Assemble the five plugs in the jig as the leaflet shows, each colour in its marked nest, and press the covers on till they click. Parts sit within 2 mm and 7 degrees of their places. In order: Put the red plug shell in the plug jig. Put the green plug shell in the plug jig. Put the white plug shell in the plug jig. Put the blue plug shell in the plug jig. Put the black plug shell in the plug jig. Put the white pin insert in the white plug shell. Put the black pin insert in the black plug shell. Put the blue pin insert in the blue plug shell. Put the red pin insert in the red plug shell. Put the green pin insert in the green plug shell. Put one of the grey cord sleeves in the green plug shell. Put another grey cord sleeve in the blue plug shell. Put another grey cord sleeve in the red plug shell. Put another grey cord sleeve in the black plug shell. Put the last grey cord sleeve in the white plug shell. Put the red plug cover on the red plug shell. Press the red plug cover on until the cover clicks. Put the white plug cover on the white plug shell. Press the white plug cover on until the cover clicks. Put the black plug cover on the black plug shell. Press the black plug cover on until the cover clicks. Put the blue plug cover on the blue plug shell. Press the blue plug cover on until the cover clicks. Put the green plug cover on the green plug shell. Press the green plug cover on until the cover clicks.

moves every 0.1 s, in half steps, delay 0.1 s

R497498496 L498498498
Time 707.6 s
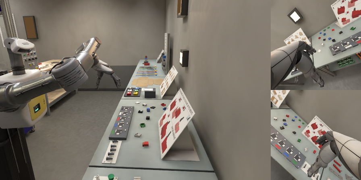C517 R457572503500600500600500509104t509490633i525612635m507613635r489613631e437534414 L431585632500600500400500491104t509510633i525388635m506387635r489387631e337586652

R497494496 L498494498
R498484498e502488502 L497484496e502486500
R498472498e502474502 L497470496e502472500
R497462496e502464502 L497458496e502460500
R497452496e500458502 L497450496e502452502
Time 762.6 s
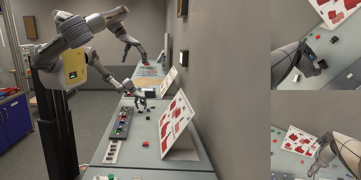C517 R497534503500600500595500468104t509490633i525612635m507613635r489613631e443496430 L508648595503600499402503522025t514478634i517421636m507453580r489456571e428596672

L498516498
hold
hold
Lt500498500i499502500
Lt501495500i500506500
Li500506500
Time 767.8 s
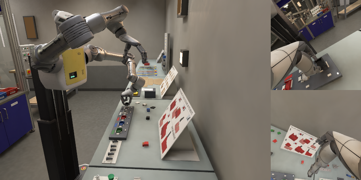C517 R497534503500600500595500468104t509490633i525612635m507613635r489613631e443496431 L477638602497599512600504491014t515471634i517430635m507451568r489454560e481553663

L496524499t500486496
L496524499502500498500t500486496
L498520498t500486496
L498516498t500486496
L498512498t500486496
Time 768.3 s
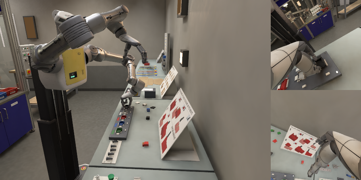C517 R497534503500600500595500468104t509490633i525612635m507613635r489613631e443496431 L477645602498599513600504491014t515471634i517430635m507451568r489454560e481557662

L498506498t500486496
L498500498498498500500t500486497
L498498500490498502500t500486497
L499500504484500501500t500486497
L499500504484502501500t500486496
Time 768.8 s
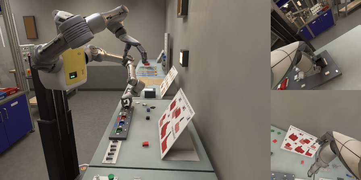C517 R497534503500600500595500468104t509490633i525612635m507613635r489613631e443496431 L477646602497600506600504491014t515471634i517430635m507451568r489454560e479556664

L496498503488500500500t500486496
Lt499486496
L498498498498500500500t499486496
Lt499486496
Lt499486496
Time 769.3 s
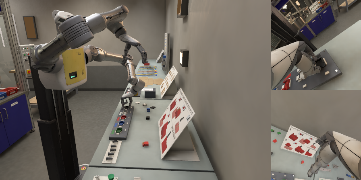C517 R497534503500600500595500468104t509490633i525612635m507613635r489613631e443496430 L477646602497600501600503491014t515471634i517430635m507451568r489454560e477555666

Lt499489497i501511497
Lt500496499i501504499
Lt500501500i500499500
hold
Li500499500
Lt500501500
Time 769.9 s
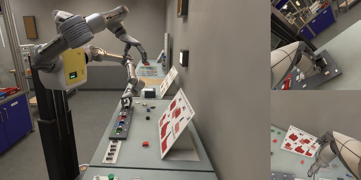C517 R497534503500600500595500468104t509490633i525612635m507613635r489613631e443496430 L477646602497600501600503491017t515472634i516428635m507451568r489454560e477555666

Lt500502500i500498500
Lt499504500i500497500
Lt500503500
Li500498500m500501505r500502505
L498496498i500498500m500501506r500503507
L498478498m500500506r500503507
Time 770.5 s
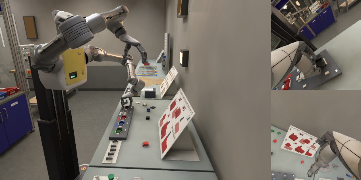C517 R497534503500600500595500468104t509490633i525612635m507613635r489613631e443496430 L477646602497600501600503491021t514476634i516424635m507452572r489456564e477555666

L500456502500502500500i500498500m500500506r500501506
L514448512500510500500m500500506r500500504
L534452523500520500500m500500502
L565468540500530498500m500500502
L590486554500538498500r500500501
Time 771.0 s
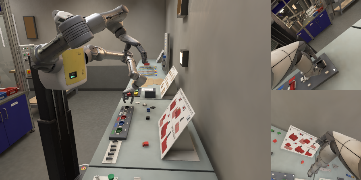C517 R497534503500600500595500468104t509490633i525612635m507613635r489613631e443496430 L486634608498600500597502477023t514476634i517422635m507452578r489457570e478547668

L601496560500542498500
L602500562501542496500m500500501e519494481
L595504559501540496500
L584508553501536496500
L557518535501528496500
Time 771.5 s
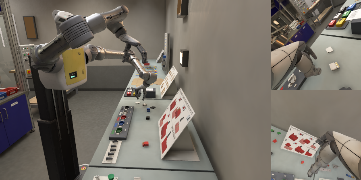C517 R497534503500600500595500468104t509490633i525612635m507613635r489613631e443496430 L513635624499600499582501443023t514476634i517422635m507453580r489457571e482546664

L525526516501516496500
L507522505501508496500
L500512500
L496506499
hold
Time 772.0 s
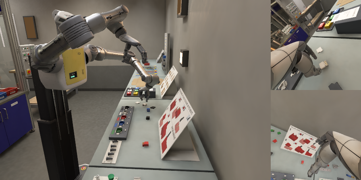C517 R497534503500600500595500468104t509490633i525612635m507613635r489613631e443496430 L516640626500600500577500437023t514476634i517422635m507453580r489457571e482549663

L498498498
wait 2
L498512502
L501528504500502500500
L501538504
L498542502
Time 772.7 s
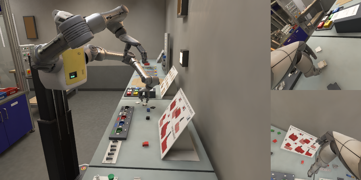C517 R497534503500600500595500468104t509490633i525612635m507613635r489613631e443496430 L517645627500600500577500436023t514476634i517422635m507453580r489457571e483552661

L498530500
L498514498
L498504500
hold
hold
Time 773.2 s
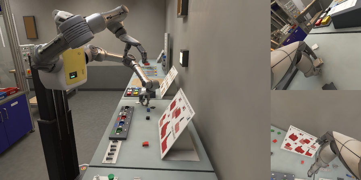C517 R497534503500600500595500468104t509490633i525612635m507613635r489613631e443496430 L517651627500600500577500436023t514476634i517422635m507453580r489457571e483555660

Lt500499500i500501500
Lt501496500i500504500
hold
Lt501496500i500504500
Lt501497500i500504500
Li499504500
Lt500497500i499504500
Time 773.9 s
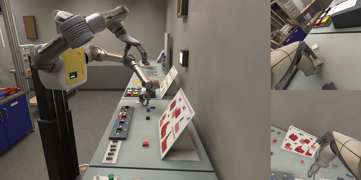C517 R497534503500600500595500468104t509490633i525612635m507613635r489613631e443496430 L517651627500600500577499436015t515471634i517428635m507453580r489457571e483555660

Li500504500
Lt500501500i501501500
Lt500493499i501508498m500500499r500500499
Lt501485496i502516495m500500496r500500497
Lt502479493i503520493
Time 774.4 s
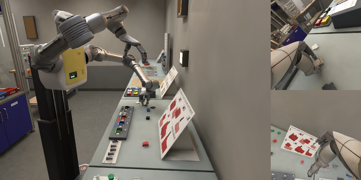C517 R497534503500600500595500468104t509490633i525612635m507613635r489613631e443496430 L517651627500600500577499436012t515470634i517430635m507453579r489457571e483555660

Lt502480493m500500497r500500497
Lt502479493i504520493m500500497r500500497
Lt502480494i503520493m500500497r500500497
Lt502480494m500500497r500500497
Lt502480494m500500497r500499497
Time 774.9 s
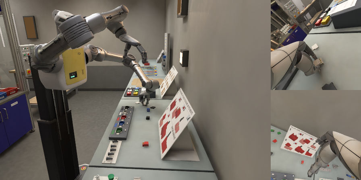C517 R497534503500600500595500468104t509490633i525612635m507613635r489613631e443496430 L517651627500600500577499436011t515468633i517431635m507452574r489457566e483555660

L498494498t502480494m500500497r500499497
L496474499t502480494m500500497r500499497
L495452497t502480494m500500497r500499498
L491438485500494500500t502480494m500499498r500499498
L483438468500484502500t502480494m500499498r500499499
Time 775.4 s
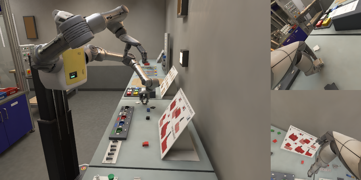C517 R497534503500600500595500468104t509490633i525612635m507613635r489613631e443496430 L517644627501600500577499436011t515469634i516431635m507452569r489455561e482550662

L469458436500478502500t502480494r500498499
L456482406500474500500t502480494e523512468
L450494393500472500500t502480494e526518461
L447496391500470502500t502480494
L442498394498470502500t502480494
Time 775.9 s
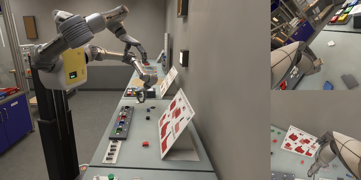C517 R497535503500600500595500468104t509490633i525612635m507613635r489613631e443496430 L507637605501600501589499455011t515469634i516431635m507451567r489453560e487552656

L435498399498472500500t502480494
L422500410498472500500t502480494
L412500421498470502500t502480494
L408500436498472502500t502480494
L414500447498476500500t502480494
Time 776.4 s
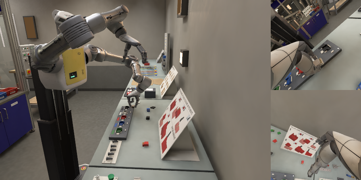C517 R497534503500600500595500468104t509490633i525612635m507613635r489613631e443496431 L487637581501600501598499481011t515469634i516431635m507451567r489453560e488560650

L435502462498484500500t502480494
L458504477498492502500t502480494
L478506487498496502500t502480494
L491506495t502480494
L496504499t502480494
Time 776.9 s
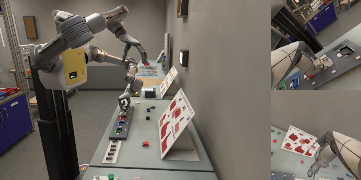C517 R497534503500600500595500468104t509490633i525612635m507613635r489613631e443496431 L475638574500600501600500491011t515469634i516431635m507451567r489453560e487564649

Lt502480494
Lt502480494
Lt502480494
Lt502480494
Lt502480494
Lt502480494
L498508500500498500500t502480494
L496518501t502480494e501506494
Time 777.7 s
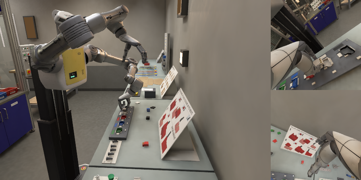C517 R497534503500600500595500468104t509490633i525612635m507613635r489613631e443496431 L475639574500600500600500491011t515469634i516431635m507451567r489453560e487564649

L496520499t502480494
L498518498t502480494
L498516500t502480494
L498512500t502480494
L498510498t502480494
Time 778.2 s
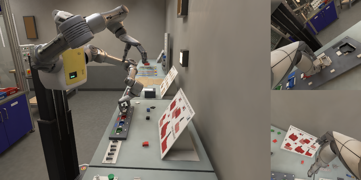C517 R497534503500600500595500468104t509490633i525612635m507613635r489613631e443496431 L475644574500600500600500492011t515469634i516431635m507451567r489453560e486567649

L498506498t502480494
L498502500t502480494
Lt502480494
Lt502480494
Lt502480494
Lt501484496i502515496
Lt501495499i501505499
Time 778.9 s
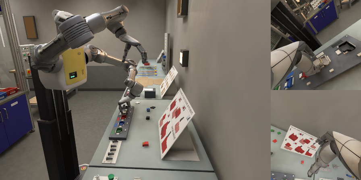C517 R497534503500600500595500468104t509490633i525612635m507613635r489613631e443496431 L475646574500600500600500492011t515469634i516431635m507451567r489453560e486567649

Lt500501500i500499500
hold
Lt500501500
Li500499500
Lt500503500i500497500
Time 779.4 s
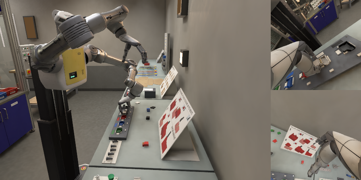C517 R497534503500600500595500468104t509490633i525612635m507613635r489613631e443496431 L475646574500600500600500492015t515471634i516429635m507451567r489453560e486567649

hold
Lm500500501r500501501
Li500499500m500501506r500502505
L498494498i500499500m500502508r500503507
L498476498m499502508r500503507
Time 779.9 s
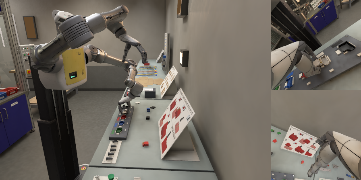C517 R497534503500600500595500468104t509490633i525612635m507613635r489613631e443496431 L475645574500600500600500492018t515473634i516426635m507453573r489455565e486567649

L502456498t500502500i500498500m499500506r500501506
L523448492t500503500i500497500m499499505
L548454484500502500500m500500503
L581472472500504500500m500500502r500500501
L606488464502506500500
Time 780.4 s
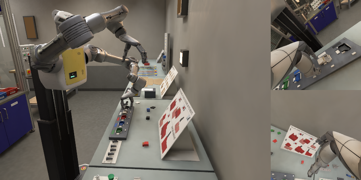C517 R497534503500600500595500468104t509490633i525612635m507613635r489613631e443496431 L486635571500600500600500491022t514476634i516422635m507453580r489456571e491561645

L615496461
L615500461500504500500
L610504464500506498500
L598508469e527498416
L563518479
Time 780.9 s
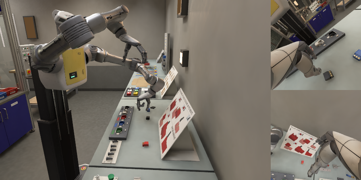C517 R497534503500600500595500468104t509490633i525612635m507613635r489613631e443496431 L517635561499600500599501487022t514476634i516422635m507453580r489457571e499561625

L529526489502502498500
L508522497
L500512500
L496506503
L496502501500500498500
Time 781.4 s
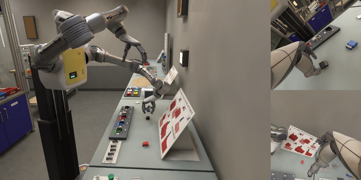C517 R497534503500600500595500468104t509490633i525612635m507613635r489613631e443496431 L521640560499600500599501486022t514476634i516422635m507453580r489457571e500563620

hold
L498498500
hold
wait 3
L496512503500502500500
L495526505500504500500
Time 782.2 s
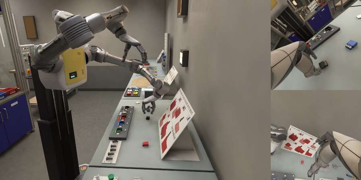C517 R497534503500600500595500468104t509490633i525612635m507613635r489613631e443496431 L521641560500600500599500486022t514476634i516422635m507453580r489457571e499564620

L495538505500504500500
L494542503
L496530501500502498500
L498516500
hold
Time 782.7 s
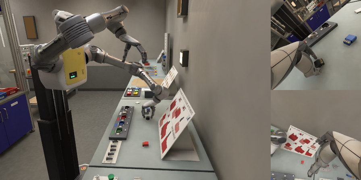C517 R497534503500600500595500468104t509490633i525612635m507613635r489613631e443496431 L520650561500600500598500483022t514476634i516422635m507453580r489457571e498568617

hold
Lt500499500i500502500
Lt501496500i500505500
hold
Li500505500
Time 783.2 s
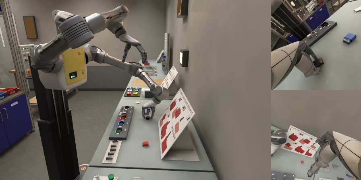C517 R497534503500600500595500468104t509490633i525612635m507613635r489613631e443496431 L520651561500600500598500483018t515473634i517425636m507453580r489457571e498568618

L496498501t501497501i500505500
Li500505500
Lt501497500i500505500
L498498500i499501500
Lt501492498i501508498m500500499
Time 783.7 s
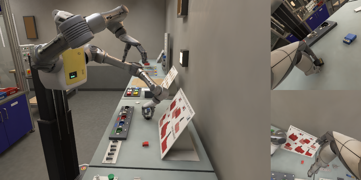C517 R497534503500600500595500468104t509490633i525612635m507613635r489613631e443496431 L520651561500600500598500483013t515471634i516430636m507453580r489457571e498568618

Lt501484496i502516495m500500497r500500497
Lt502478493i504522492m500500496
Lt502479493r500500497
Lt502478493m500500497r500500497
Lt502479493m500500497r500500497
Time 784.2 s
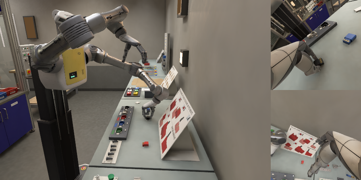C517 R497534503500600500595500468104t509490633i525612635m507613635r489613631e443496431 L520651561500600500598500483010t515469634i518432635m507453576r489457567e498569618

Lt502479494m500500497r500500497
L498494500t502479493i502521492m500500497r500499497
L498474500t502479493m500500497r500499497
L496452501t502479493m500500497r500499497
L488440512500498500500t502479494m500500497r500499498
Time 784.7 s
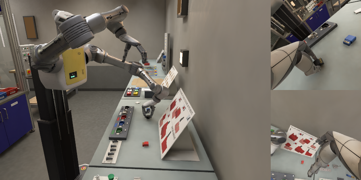C517 R497534503500600500595500468104t509490633i525612635m507613635r489613631e443496431 L520646561501600500598499483010t515469634i516432635m507453571r489455562e498566620

L474440527t502479494m500499497r500499498e503468542
L452458555500496502500t502479494r500499499e490468573
L432480576500494502500t502478493m500499499r499499499
L421494588500494502500t502478493
L417498587500494502500t502478493
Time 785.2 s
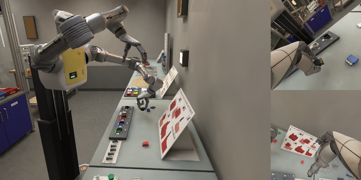C517 R497534503500600500595500468104t509490633i525612635m507613635r489613631e443496430 L506637577501600500599499486011t515469634i516432635m507452568r489454560e493559642

L412500580500494502500t502478493
L406500568500494502500t502478493
L406500558500494502500t502478493
L411500547t502478493
L433502534500498502500t502478493
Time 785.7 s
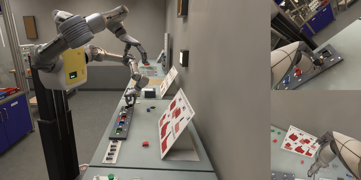C517 R497534503500600500595500468104t509490633i525612635m507613635r489613631e443496430 L483637595501600500600499491011t515469634i516432635m507452568r488454560e480554664

L459504519t502478493
L479506508500498502500t501478493
L490506502t501478493
L496502501500500502500t501478493
Lt501478493
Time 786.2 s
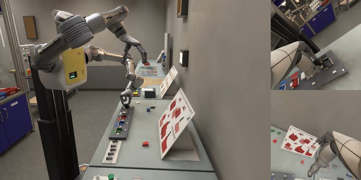C517 R498534503500600500595500468104t509490633i525612635m507613635r489613631e443496430 L477638597500600500600500492011t515469634i516432635m507452568r488454560e477554667

Lt501478493
Lt501478493
Lt501478493
Lt501478493
L498500498t501478493e507494495
L498510498t501478493e505502495
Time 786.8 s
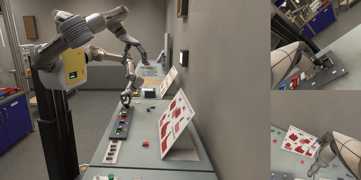C517 R497534503500600500595500468104t509490633i525612635m507613635r489613631e443496430 L477638598500600500600500492011t515469634i516432635m507452568r488454560e478553666

L498518498t501478493
L496520499t501478493
L498516498t501478493
L498514498t501478493
L498514498t501478493
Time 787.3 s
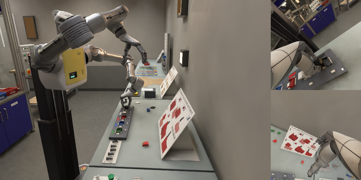C517 R497534503500600500595500468104t509490633i525612635m507613635r489613631e443496431 L477643597500600500600500492011t515469634i516432635m507452568r488454560e478556665

L498510500t501478493
L498506500t501478493
Lt501478493
Lt501478493
Lt501478493
